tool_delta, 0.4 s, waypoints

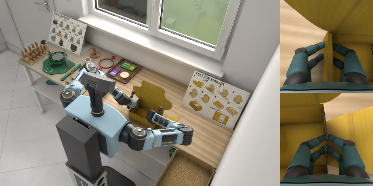R 179 1454 1109, 30 83 47, 84 0 -55, 0, tips 18 -5 130, 19 8 131, -19 6 131, -19 -7 131. L 18 1451 1252, 45 77 44, 83 -19 -52, 3, tips 18 10 129, 19 -9 127, -19 -13 128, -19 8 127. Base. Camera 1492, 2 72 69, 100 -3 0

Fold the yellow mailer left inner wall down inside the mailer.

R498501504500499500500t501512494i501480490m501482490r501517492 L498503503516500511497t500477487i500519489m500526485r500489494 B500500500
